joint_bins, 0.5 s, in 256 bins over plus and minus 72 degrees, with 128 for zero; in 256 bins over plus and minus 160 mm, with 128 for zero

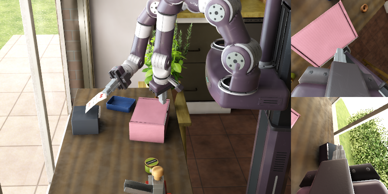R joints 5 58 31 78 -71 -68 -56, 553 -37 161, 46 84 -30, 44 8 89, 0. L joints -28 30 32 113 98 18 -117, 319 -28 139, -2 -34 -94, -74 -62 24, 0. Torso joints 787. Base. Camera 268 1317 871, 8 -88 -47, -100 -9 0

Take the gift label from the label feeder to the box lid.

135 121 140 139 133 117 104 0 130 130 118 134 120 124 142 0 128 128 128 128
